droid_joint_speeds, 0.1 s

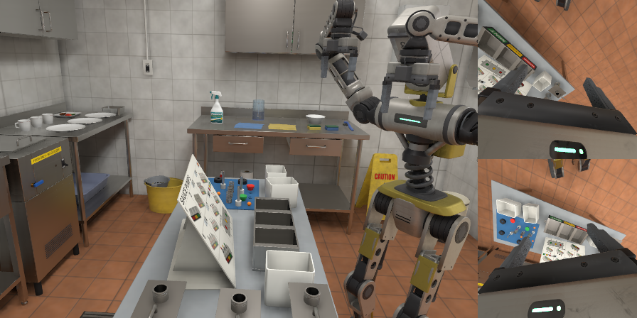R joints 162 39 -114 96 -33 110 -124, 286 -181 557, 0 0 -100, 0 100 0, 110. L joints 148 32 -115 93 -43 98 -127, 374 147 485, 1 0 -100, 0 100 0, 110. Torso joints 466. Base. Camera 1192 674 607, -50 -82 -29, -86 52 2

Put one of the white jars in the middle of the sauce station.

[0.01, 0.03, 0.00, 0.02, 0.00, 0.02, 0.00, 0.00, 0.00, 0.01, 0.00, 0.01, 0.00, 0.00, 0.00, 0.00, 0.000, 0.249, -0.005, -0.50]
